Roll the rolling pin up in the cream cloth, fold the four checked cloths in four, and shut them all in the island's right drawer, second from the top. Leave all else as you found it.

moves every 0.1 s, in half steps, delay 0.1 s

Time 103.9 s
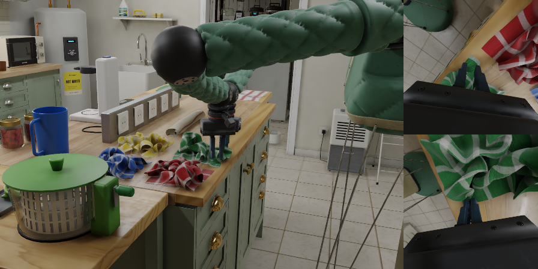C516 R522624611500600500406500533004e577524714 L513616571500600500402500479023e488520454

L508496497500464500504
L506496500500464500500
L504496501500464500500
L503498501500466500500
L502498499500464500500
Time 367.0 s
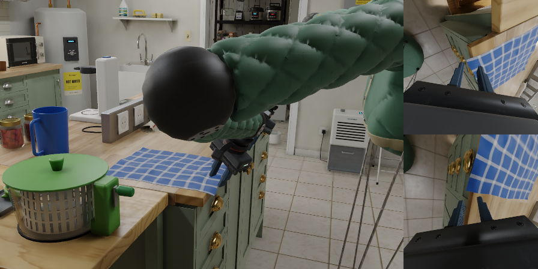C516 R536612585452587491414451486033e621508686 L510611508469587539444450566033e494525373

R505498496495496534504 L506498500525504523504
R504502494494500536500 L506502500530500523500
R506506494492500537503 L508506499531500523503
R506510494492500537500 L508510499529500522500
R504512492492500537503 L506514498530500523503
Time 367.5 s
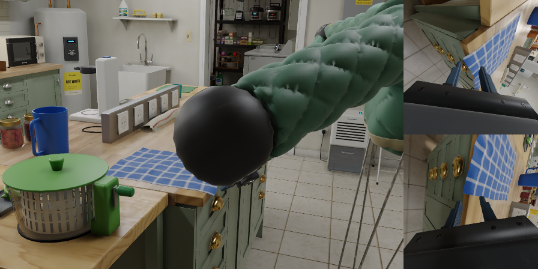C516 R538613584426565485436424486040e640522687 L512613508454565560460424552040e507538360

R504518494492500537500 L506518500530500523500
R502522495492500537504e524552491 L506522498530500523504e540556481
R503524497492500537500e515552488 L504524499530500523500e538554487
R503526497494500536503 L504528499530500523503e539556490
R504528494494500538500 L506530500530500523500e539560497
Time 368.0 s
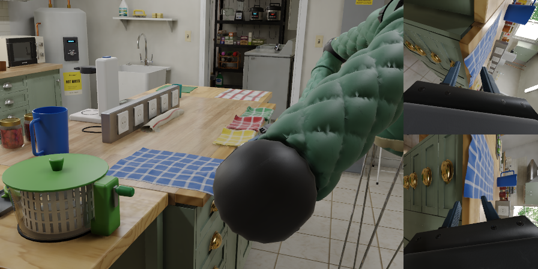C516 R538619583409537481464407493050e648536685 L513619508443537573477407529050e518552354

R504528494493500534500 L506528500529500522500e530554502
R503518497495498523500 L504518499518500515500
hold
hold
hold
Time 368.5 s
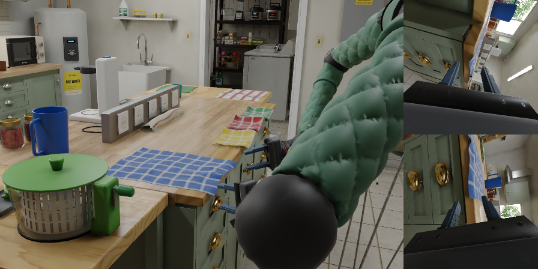C516 R539624583404521479480402496050e648543683 L513623508440521577487402517050e523560354

hold
hold
R501496497 L503498497
R502496495
hold
R501496497
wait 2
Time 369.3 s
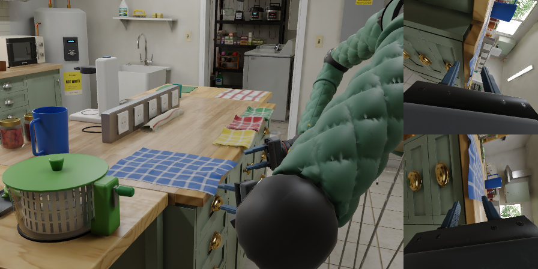C516 R539623582404521479480402495050e648543682 L513623508440521577487402517050e523559354

R490502495 L494500506
R478504493499500498497 L485504518499500498497
R472506493 L481506524
R473506495501502497500 L483506523497500499500
R472506493 L482506521
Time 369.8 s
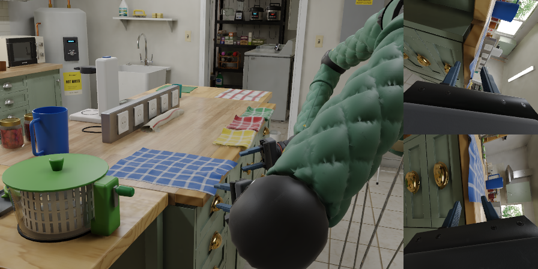C516 R533625581405522480479402496047e643545682 L510625513440522577486403518047e520561358

R474504492501500497497 L482504521499500498497
R474504492 L484504521499500498500
R476504492501500497492 L486504520497500499492
R485502495 L491502512
R496496499501500497492 L499496503499500498492
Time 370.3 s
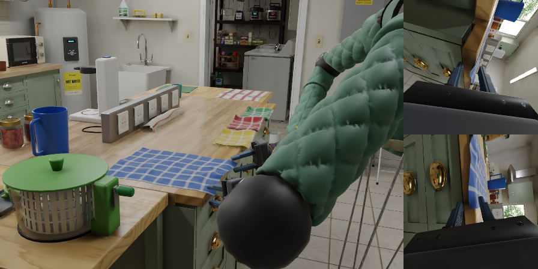C516 R527627580405524480477403495036e638548680 L505627518440524576485403519036e518563363

R502492499 L504494499
R503490497500500500492 L504492499500500500492e491492505
R503492497 L502492499
R502494499499500498492 L501492497498500501492
R502494499 L501494497
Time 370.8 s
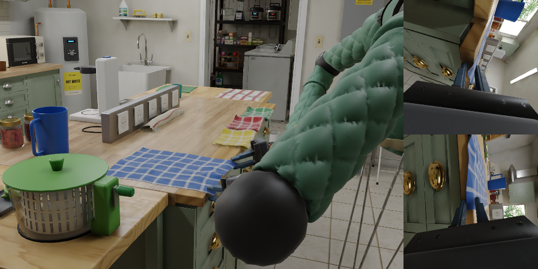C516 R527625579405525480476403495012e638547680 L506625518440525576485403519012e517562363

R502492499500500500494 L501494497499500498495
R503492497502500499495 L502492499
R504496499 L504494499
hold
hold
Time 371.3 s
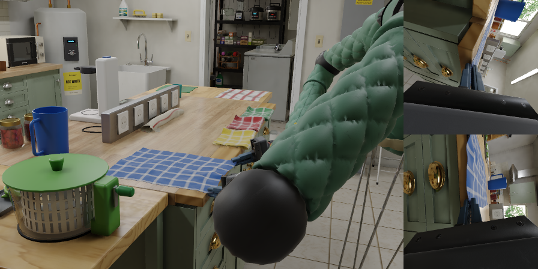C516 R527624580405526480475403494004e638546681 L506624518441526576484403520004e517561362

R503496497500500500495 L501498497500500500495
hold
hold
hold
L502500499
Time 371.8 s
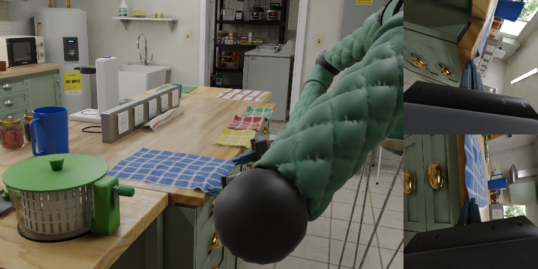C516 R527624580405526480475403494002e638546681 L506624518441525576484403520002e517561362

hold
hold
R501492497491502493500 L503496497500500489500
R501486497484502485500 L501490497501498478500
R503480497481502481500e497474510 L502482499503498471500
R503476497481502481500e495470510 L500478500503496471500
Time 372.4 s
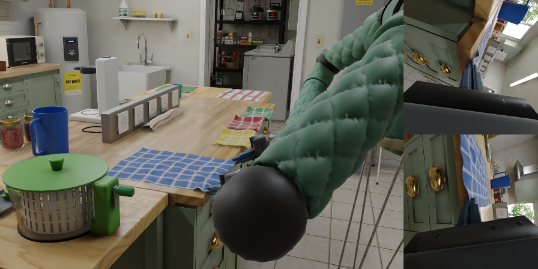C516 R527623579407531479468405502002e639544682 L506623518442530576475405519002e516560362

R503472497481504481500 L498472501503496471500
R502470499481504481500 L498468501503498473500
R500466500484502478500 L496464501499498475500
R498458501488500477500 L495458504493500475500e465446508
R494452502491500476500 L491450505491500476500e458434513
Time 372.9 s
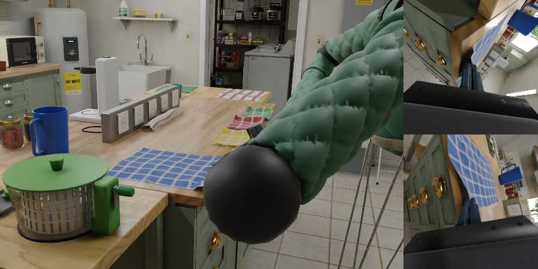C516 R527614579414545475450415518002e640534685 L505614519451545575450415518002e511549360

R489446506491500476500 L489444506491500476500
R486438507491498476500 L486438507491500476500
R484436508491500476500 L484434508491500476500
R482432509491500476500e477430508 L484430508489500476500
R480430509491500476500e483438506 L484428508489502474500
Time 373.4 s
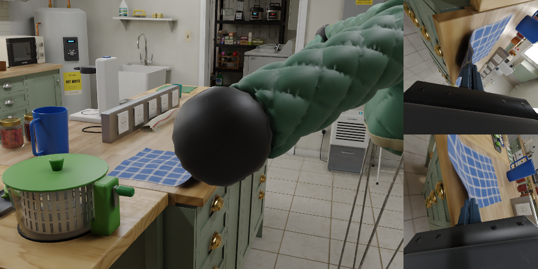C516 R523599582426560470433430525002e637516688 L500598521462560570433430524002e502531363

R482432509491500476500e484444503 L482430509491502474500
R481432507491500476500e475438501 L481430507491500476500
R481434507491500474500 L481432507491500476500
R481436507492500473500 L481436507489500474500
R480436505492500471500 L479436507489500474500e476410528
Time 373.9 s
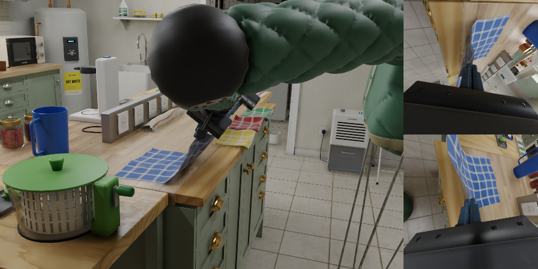C516 R517582585441573465419448529002e633499688 L495581524477573565419449530002e496508367

R478436504492500471500e468456494 L480436505489500474500e480412528
R477434506492502473500e460436489 L479432506489498474500
R480432505491502474500e459428487 L479430507488498472500
R480428505491500474500 L481430507491500474500
R482430504492500473500 L482430504491500474500
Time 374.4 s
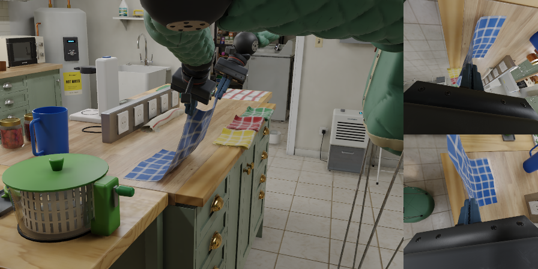C516 R512566586458581460411469533002e628485687 L489565526493582557410470533002e493491371

R484426502494500479500 L482428504491500480500
R482424502496500482500e471470489 L482426504492500484500
R482424504497500484500e470466487 L482424504493500486500
R482420502497500486500 L482422502493500487500
R482422502497500486500 L484420502493500487500e492470526
